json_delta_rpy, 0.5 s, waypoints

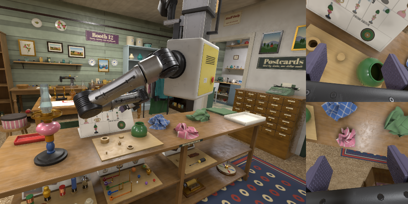R 351 -434 587, 0 0 -100, 0 -100 0, 94. L 383 105 250, 81 -12 -58, -5 -99 14, 94. Base. Camera -319 811 524, 56 -80 -23, -81 -58 6

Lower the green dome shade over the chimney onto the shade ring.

{"right": {"position": {"x": -0.2, "y": 0.0, "z": 0.1}, "rotation": {"roll": 0.1, "pitch": -0.1, "yaw": 0.0}}, "left": {"position": {"x": -51.4, "y": -118.6, "z": -107.2}, "rotation": {"roll": 7.2, "pitch": -16.4, "yaw": -6.1}}, "base": {"forward": 0.0, "left": 0.1, "turn_left": 0.0}}
